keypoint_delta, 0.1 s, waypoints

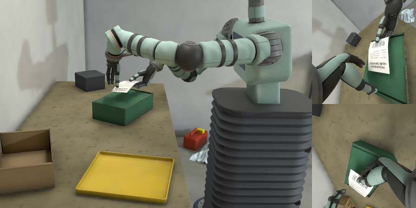R -87 409 1417, -81 8 -57, 4 100 9, 0, tips 13 34 104, 17 45 105, 3 42 105. L -150 389 1314, 5 99 -11, 39 -12 -91, 68, tips 13 1 105, 17 -79 105, 4 -79 106. Base. Camera 537, 1 34 94, 100 -4 0

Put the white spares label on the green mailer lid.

R495498488501520501503528507t499506498i501497499m500497499 L520520480501499496499501504t500501500i500499500m500500500 B500500500
